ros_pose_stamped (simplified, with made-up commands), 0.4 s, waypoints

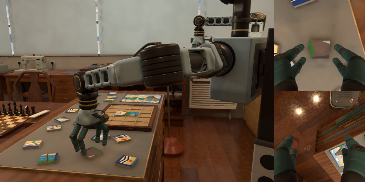R 412 -411 266, 0 0 -100, 0 100 0, 112, tips 19 -66 131, 19 66 131, -19 66 131, -19 -66 131. L 360 496 44, 0 0 -100, 2 100 0, 68, tips 19 41 131, 19 -42 131, -19 -42 131, -19 42 131. Base. Camera -234 952 397, 63 -74 -22, -77 -64 -2
right_pose: {position: {x: 0.4118, y: -0.4107, z: 0.2656}, orientation: {x: 0.000, y: -1.000, z: 0.000, w: 0.001}}
right_gripper: {position: 0.1117}
right_thumb: {thumb_x: 0.0186, thumb_y: -0.0658, thumb_z: 0.1312}
right_index: {index_x: 0.0186, index_y: 0.0657, index_z: 0.1312}
right_middle: {middle_x: -0.0186, middle_y: 0.0657, middle_z: 0.1312}
right_ring: {ring_x: -0.0186, ring_y: -0.0657, ring_z: 0.1312}
left_pose: {position: {x: 0.3602, y: 0.4963, z: 0.0442}, orientation: {x: 0.012, y: 1.000, z: 0.002, w: 0.000}}
left_gripper: {position: 0.0676}
left_thumb: {thumb_x: 0.0188, thumb_y: 0.0414, thumb_z: 0.1314}
left_index: {index_x: 0.0186, index_y: -0.0424, index_z: 0.1310}
left_middle: {middle_x: -0.0186, middle_y: -0.0420, middle_z: 0.1312}
left_ring: {ring_x: -0.0186, ring_y: 0.0422, ring_z: 0.1311}
base: {forward: 0.0000, left: 0.0000, turn_left: 0.000}

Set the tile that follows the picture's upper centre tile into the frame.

right_pose: {position: {x: 0.4119, y: -0.4107, z: 0.2656}, orientation: {x: 0.001, y: -1.000, z: 0.000, w: 0.000}}
left_pose: {position: {x: 0.3609, y: 0.4952, z: 0.0243}, orientation: {x: 0.008, y: 1.000, z: 0.001, w: 0.000}}
left_gripper: {position: 0.0538}
left_thumb: {thumb_x: 0.0188, thumb_y: 0.0337, thumb_z: 0.1311}
left_index: {index_x: 0.0186, index_y: -0.0351, index_z: 0.1310}
left_middle: {middle_x: -0.0186, middle_y: -0.0347, middle_z: 0.1312}
left_ring: {ring_x: -0.0186, ring_y: 0.0349, ring_z: 0.1311}
base: {forward: 0.0000, left: -0.0001, turn_left: 0.000}
